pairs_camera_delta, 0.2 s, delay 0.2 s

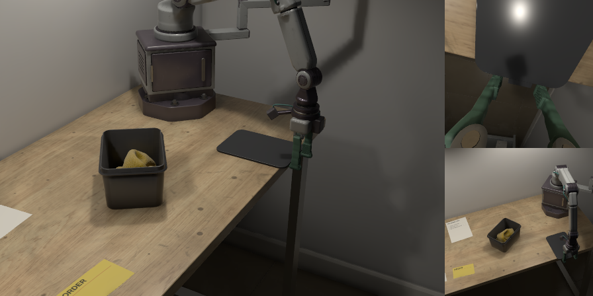R 200 25 1507, -2 88 47, 48 -41 78, 60. Camera 1585, 2 -88 -47

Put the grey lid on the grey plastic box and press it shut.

position x=+0 y=+0 z=+0 grip=-29
